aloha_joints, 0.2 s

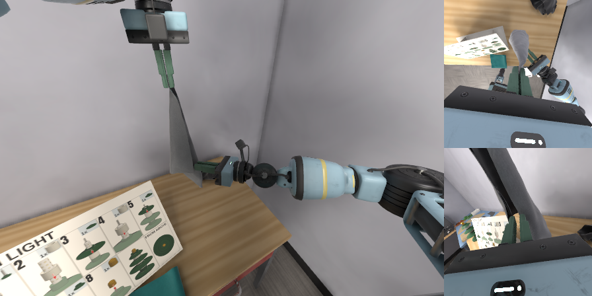R joints 88 39 -94 108 -62 -4 -28, 493 29 1123, 38 92 -9, 89 -39 -22, 9. L joints 145 2 -116 43 -43 108 49, 497 80 1383, 0 0 -100, 19 -98 0, 2. Torso joints 508. Base. Head -6 34. Camera 114 -9 1451, 82 -8 -57, -10 -100 0
[2.523, 0.039, -2.032, 0.752, -0.751, 1.891, 0.852, 0.02, 1.541, 0.682, -1.648, 1.890, -1.077, -0.077, -0.483, 0.08, 0.508, 0.000, 0.000, 0.000, -0.099, 0.601]

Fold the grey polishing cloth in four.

[2.523, 0.039, -2.033, 0.752, -0.751, 1.891, 0.854, 0.00, 1.542, 0.683, -1.649, 1.890, -1.076, -0.078, -0.483, 0.09, 0.508, 0.000, 0.000, 0.000, -0.098, 0.601]
